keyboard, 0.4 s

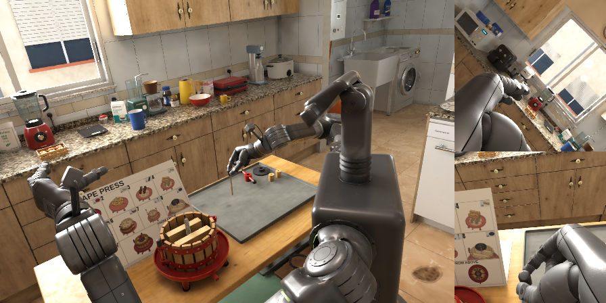R -40 541 1033, -63 73 -25, -37 1 93, 4, tips 15 33 124, 16 59 125, 7 45 62, -10 43 55, -22 42 51. L -343 268 575, 1 -2 100, 99 16 0, 96, tips 15 12 123, 21 -106 124, 4 -106 125, -13 -107 122, -28 -104 102. Base. Camera 1622, -4 41 91, 100 10 0

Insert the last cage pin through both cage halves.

R> a46 r2 s76 q10 x4 L> a1
